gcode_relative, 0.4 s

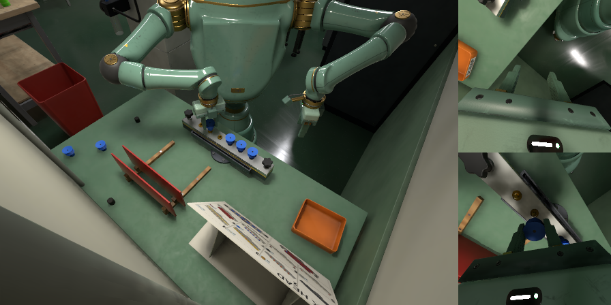R 332 -122 981, 1 -1 -100, -33 94 -1, 36. L 400 217 1032, 0 0 -100, -99 17 0, 56. Base. Camera 954 -85 1657, -58 4 -81, 4 100 2

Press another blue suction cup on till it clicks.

T1 G91 G1 X-6.9 Y-0.2 Z-6.8 A0.0 B0.0 C0.0 S26.3
